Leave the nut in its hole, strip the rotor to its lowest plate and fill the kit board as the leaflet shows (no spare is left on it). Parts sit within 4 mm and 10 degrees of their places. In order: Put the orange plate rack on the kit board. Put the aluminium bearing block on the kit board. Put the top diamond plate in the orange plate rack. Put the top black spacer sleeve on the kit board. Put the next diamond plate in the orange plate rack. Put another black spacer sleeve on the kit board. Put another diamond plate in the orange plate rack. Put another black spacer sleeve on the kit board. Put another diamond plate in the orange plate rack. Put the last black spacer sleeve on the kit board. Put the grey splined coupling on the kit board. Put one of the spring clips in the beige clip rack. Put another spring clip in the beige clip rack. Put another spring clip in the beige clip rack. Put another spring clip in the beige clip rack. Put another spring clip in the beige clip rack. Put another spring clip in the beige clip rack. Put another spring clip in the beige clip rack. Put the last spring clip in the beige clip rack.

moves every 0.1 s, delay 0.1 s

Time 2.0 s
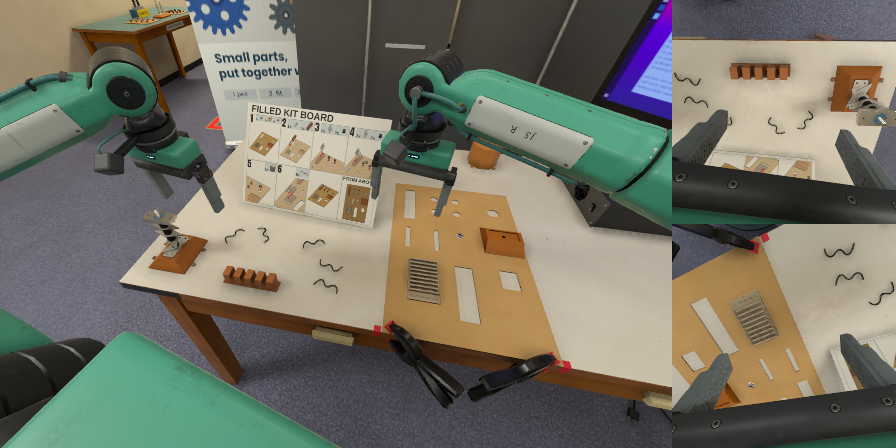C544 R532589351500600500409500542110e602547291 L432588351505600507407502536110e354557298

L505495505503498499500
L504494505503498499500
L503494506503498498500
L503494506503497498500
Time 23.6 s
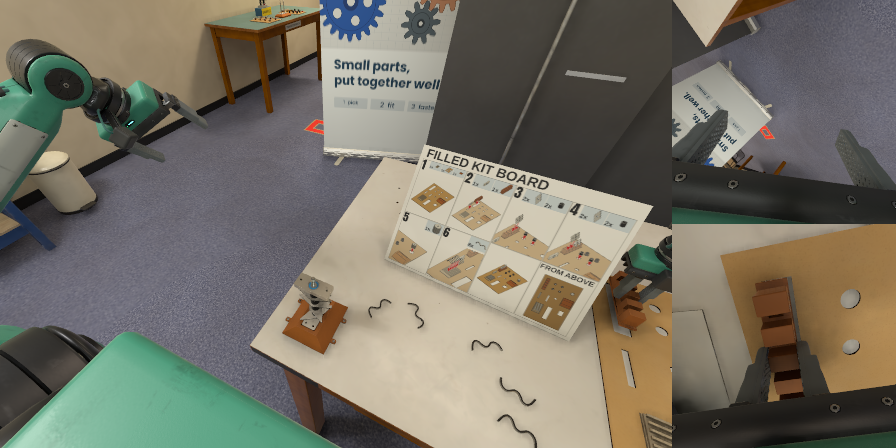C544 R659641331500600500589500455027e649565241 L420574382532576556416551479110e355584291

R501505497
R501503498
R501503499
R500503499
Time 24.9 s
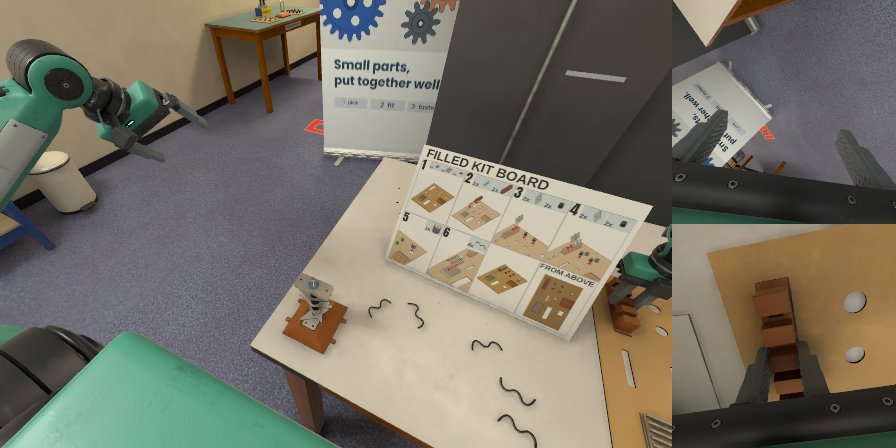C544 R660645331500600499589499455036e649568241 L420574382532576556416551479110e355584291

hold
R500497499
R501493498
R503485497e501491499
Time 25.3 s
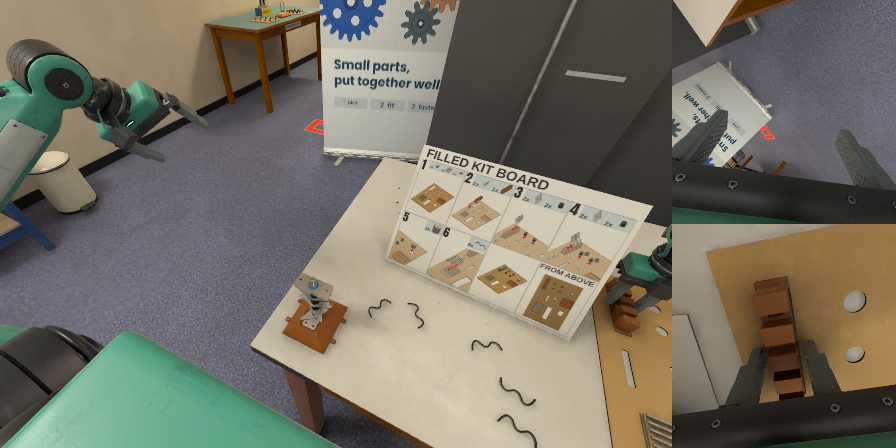C544 R660645331500600499589499455040e649567241 L420574382532576556416551479110e354584291

R504478495
R506469494
R507463493
R508459493
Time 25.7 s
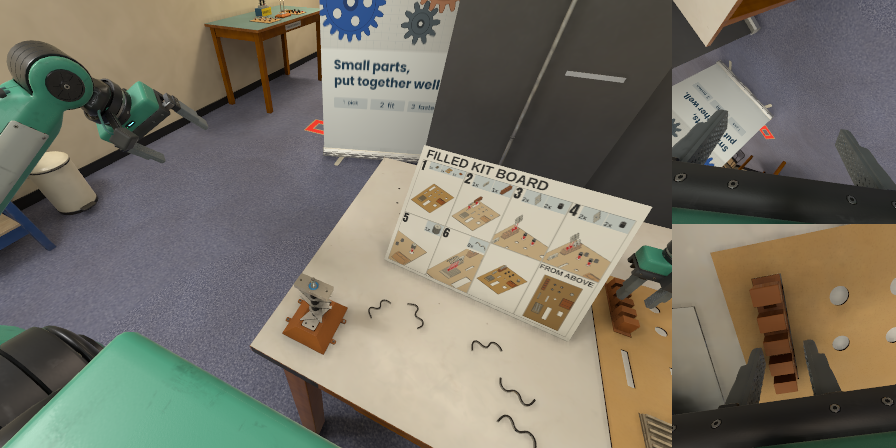C544 R662635329500600499589499455040e651562238 L420574382532576556416551479110e355584290

R508459492
R507458491
R502458490
R492458488498500501500
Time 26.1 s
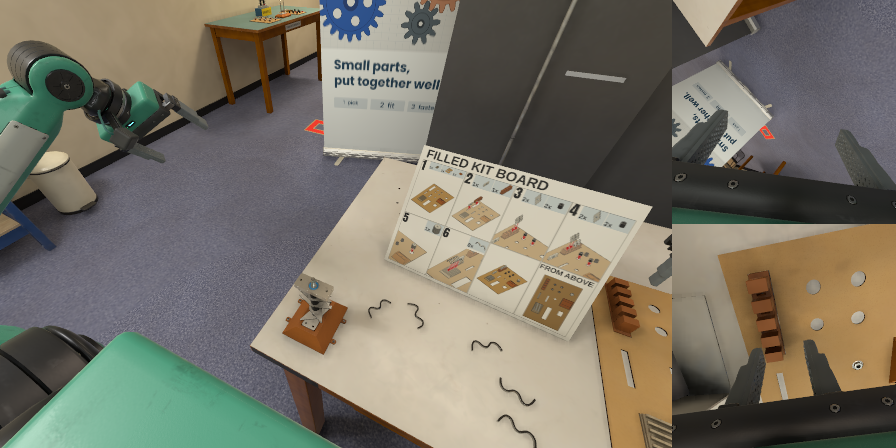C544 R665618326500600499589500455040e652555233 L420574382532576556416551479110e354584291

R479459484496500502500
R464463482495500503500
R450470481494501503500e500484497
R439479482492501504540
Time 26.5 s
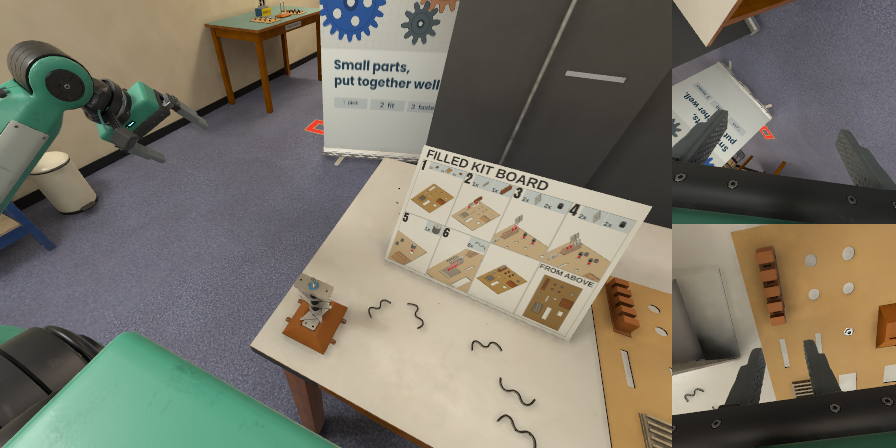C544 R654602320497600494589500455040e653549229 L420574382532576556416551479110e354584291

R434487484491500505540
R432494487491500505540
R431498490492500505521
R430500492492501505500
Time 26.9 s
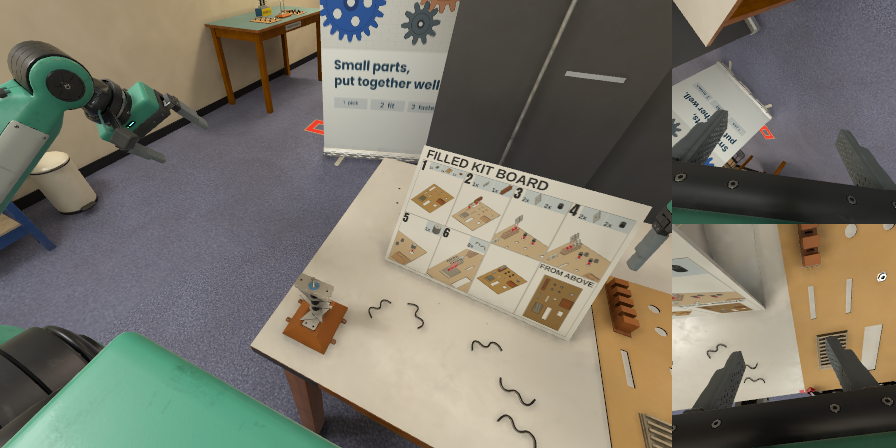C544 R627597314492598483589500454092e652547234 L420574382532576556416551479110e355584291

R430500493492501505500
R431500495492500505500e486498533
R431499498492500505500
R431499500492501504500
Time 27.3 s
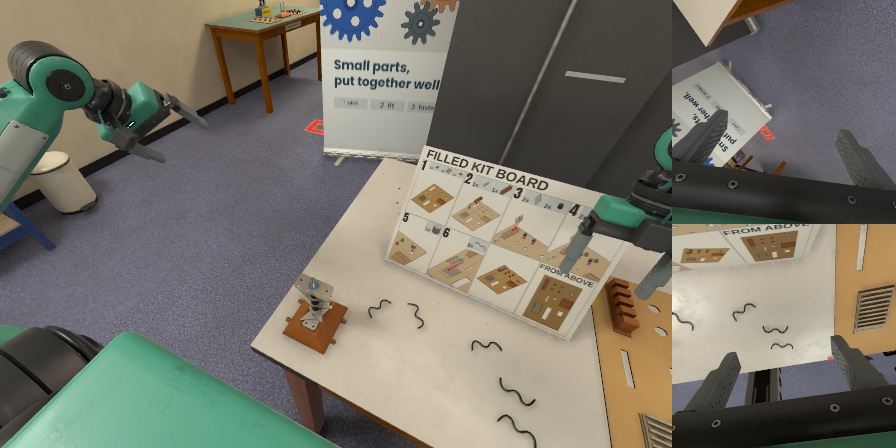C544 R598597312486595472589500454092e647546246 L420574382532576556416551479110e355584291

R431499501492501505500
R432499503492500505500
R433499505492500505500
R432499507492501505500e464504545
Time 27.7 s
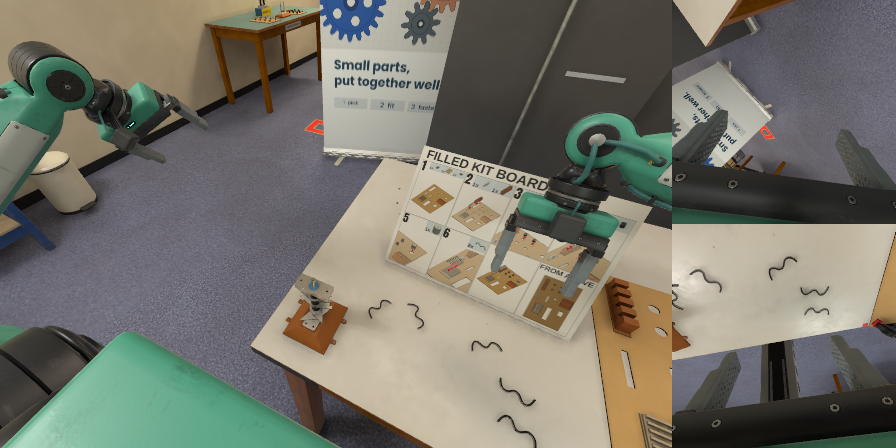C544 R569597314480590462589500454092e636548264 L420575382532576556416551479110e355584290

R432498509492501505500e461504543
R432498511493500505500e457506542
R433499512493500504500e453507540
R433498514493501504500
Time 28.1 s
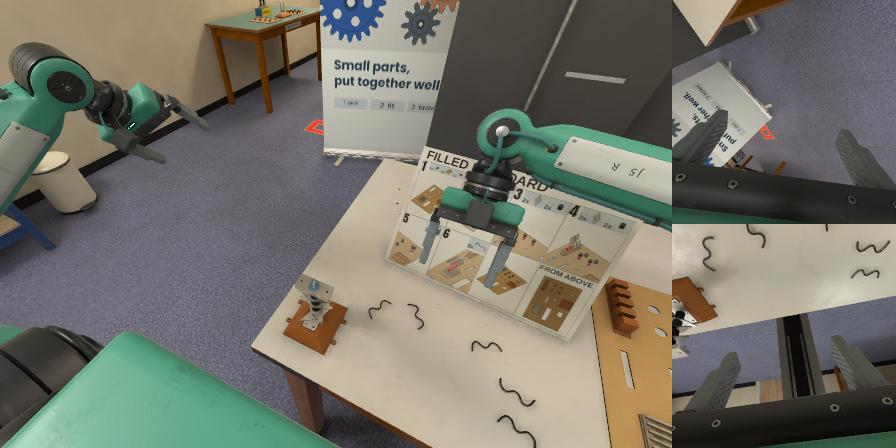C544 R540597318474584452588500453092e618550281 L421575382532576556416551479110e355584290

R434498516493501504500
R435498518493501505500
R437499519493501505500
R444500518494500504500
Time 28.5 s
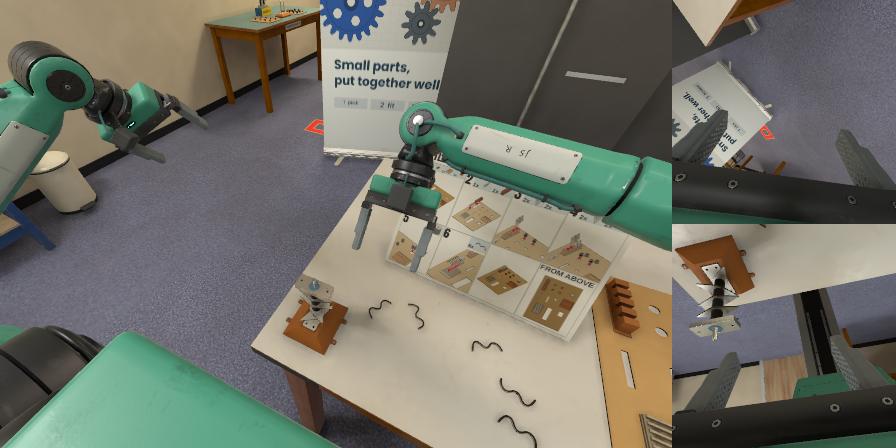C544 R512596326469576443588499452092e594553295 L421575381532576556416551479110e355584290

R454502516495500503500
R469510511497501502500
R484521506
R495525502500500501500
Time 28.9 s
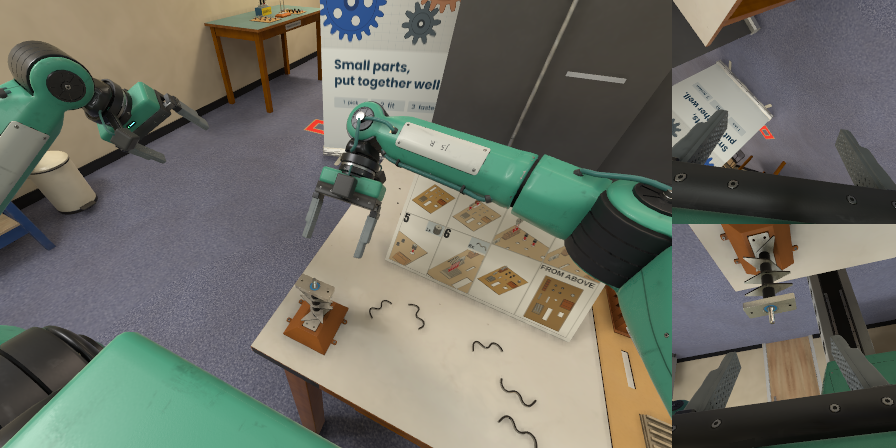C544 R495599332467571438588499452092e579558299 L421575381532576556416551479110e355584290

R500521500500500501500
R501512499
hold
R500500499
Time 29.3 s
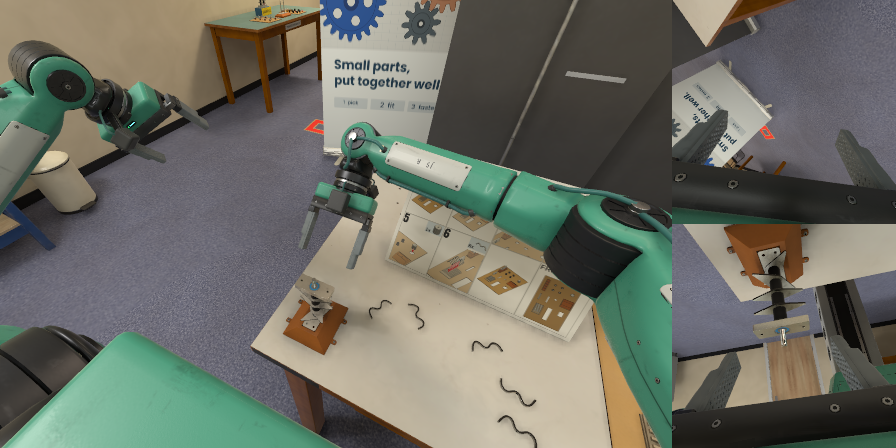C544 R494607332466570437588500452092e577562299 L421575381532576556416551479110e355584290

hold
hold
R500501496
R498504494500499500500
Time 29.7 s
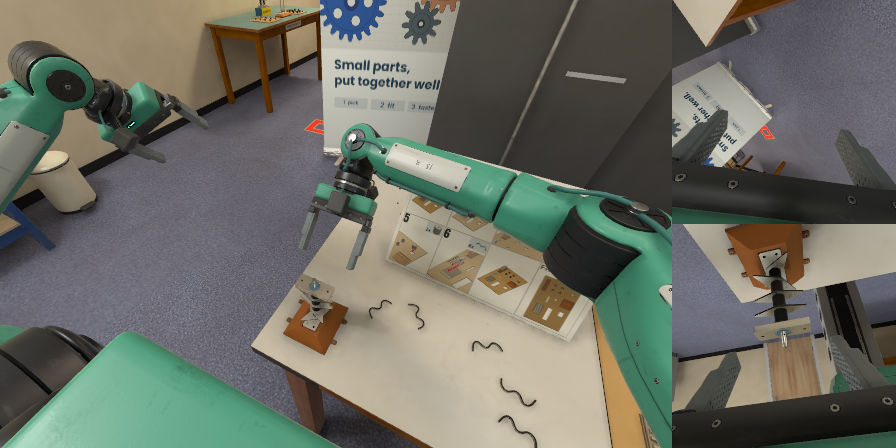C544 R494607332466571438588500452092e578562299 L421575381532576556416551479110e355584290

R495508492500498500500
R493511489
R493512488500499500500
R495512488501499500500
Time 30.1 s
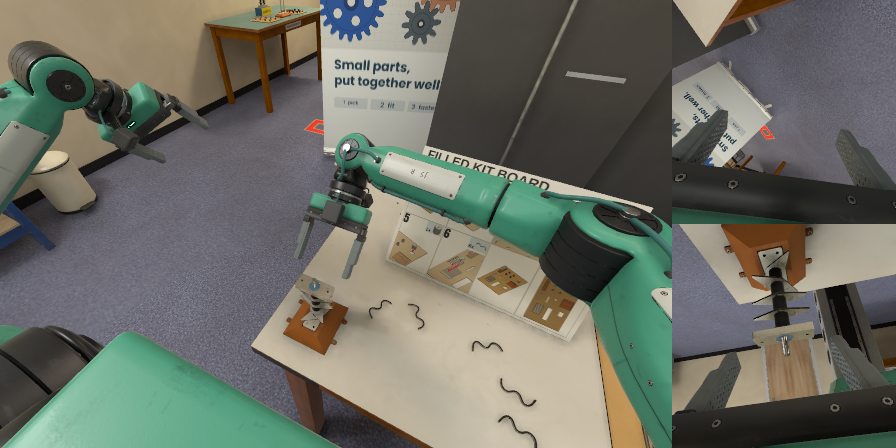C544 R491612329468570437589499454092e577565299 L421575381532576556416551479110e355584290

R495511488
R496510488
R497507491
R498504494
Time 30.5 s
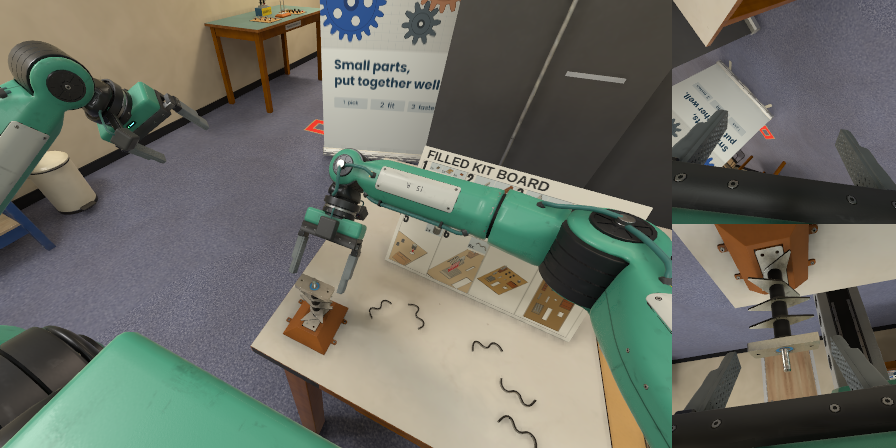C544 R489616325468571437589500455092e578567299 L421575381532576556416551479110e355584290

hold
R500500498
R501499499500500500460
R501499499500500500460
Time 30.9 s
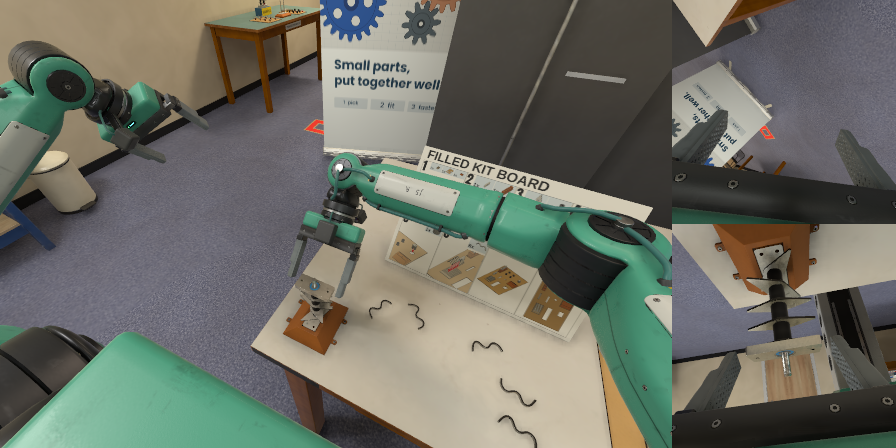C544 R489617324468571437589500455092e578567299 L421575381532576556416551479110e355584290

R500499499500500500460
R500499498500500500460
R500499498500500500490
R500499498500500500490
R500499499500500500490
